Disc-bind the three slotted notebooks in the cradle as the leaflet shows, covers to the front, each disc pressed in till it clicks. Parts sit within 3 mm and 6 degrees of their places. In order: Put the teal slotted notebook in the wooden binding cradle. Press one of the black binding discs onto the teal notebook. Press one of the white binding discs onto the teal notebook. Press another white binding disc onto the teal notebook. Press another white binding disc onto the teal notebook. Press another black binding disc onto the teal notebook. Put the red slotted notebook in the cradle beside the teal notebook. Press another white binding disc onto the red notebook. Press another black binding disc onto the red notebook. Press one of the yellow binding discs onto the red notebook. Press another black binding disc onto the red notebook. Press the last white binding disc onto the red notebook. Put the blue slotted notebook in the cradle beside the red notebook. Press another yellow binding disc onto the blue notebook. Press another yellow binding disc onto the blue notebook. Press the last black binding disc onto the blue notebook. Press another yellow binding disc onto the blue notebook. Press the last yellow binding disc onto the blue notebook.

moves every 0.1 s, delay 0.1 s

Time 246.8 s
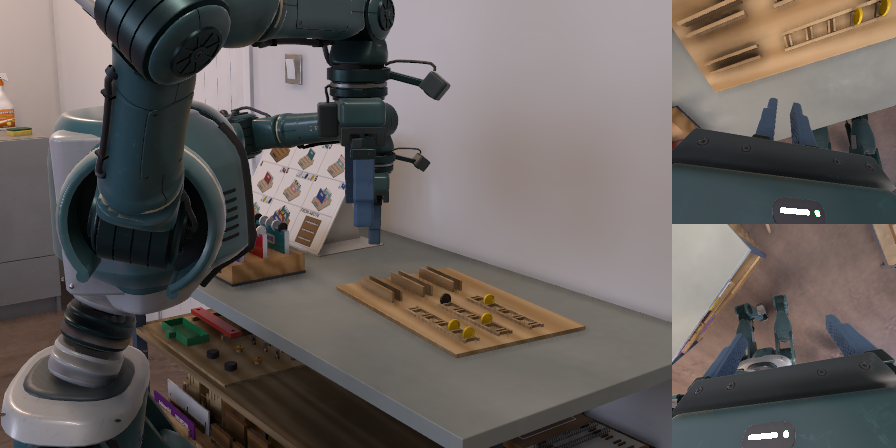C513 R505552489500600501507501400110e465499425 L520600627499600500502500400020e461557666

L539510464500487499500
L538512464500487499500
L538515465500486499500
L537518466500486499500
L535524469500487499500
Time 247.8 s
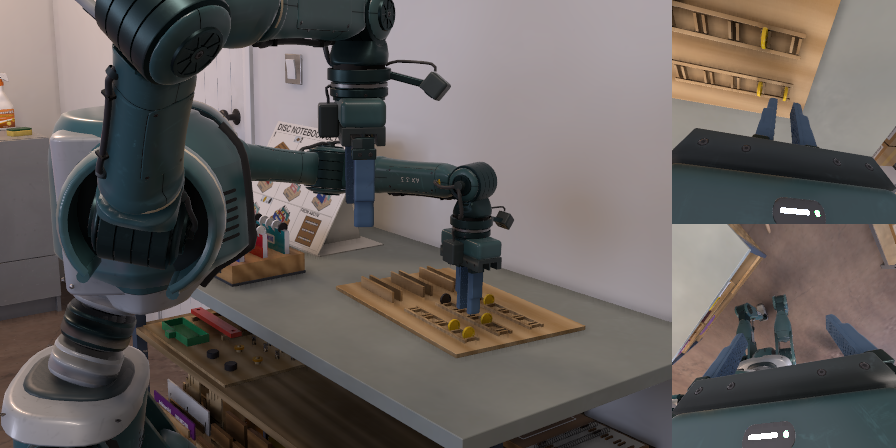C513 R505552489500600501507501400110e465499425 L554623595500600500547500412020e495569642

L500502500500500500500
hold
hold
L500506502
L499512502
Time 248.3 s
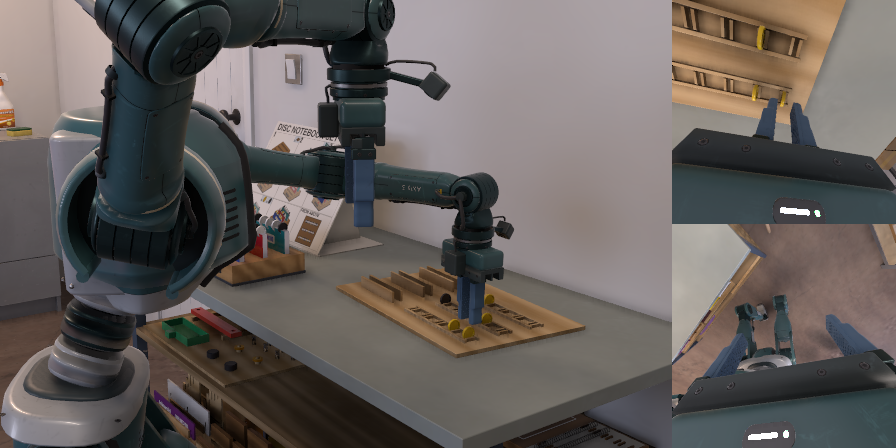C513 R505552489500600501507501400110e465499425 L554624595500600500547500412020e495570642

L499514502
L500512501500501500500
L500507500
hold
hold
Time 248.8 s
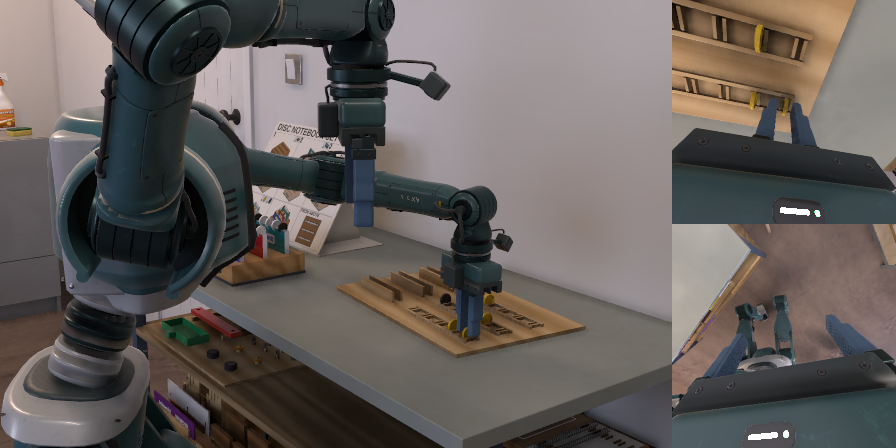C513 R505552489500600501507501400110e465499425 L554630596500600500546500411020e495572642

L500500500500500500480
hold
hold
hold
hold
hold
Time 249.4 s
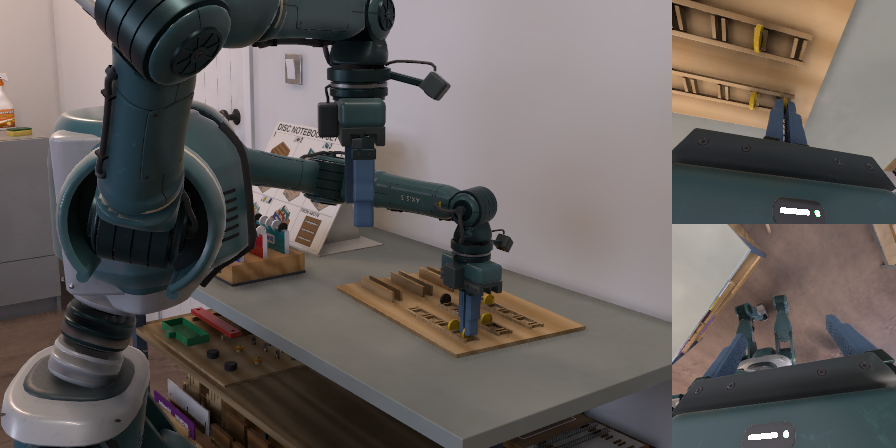C513 R505552489500600501507501400110e465499425 L554630596500600500546500411004e495572642

L500497500
L499487501
L496476504500499500500
L486468513
L477465522500499500500
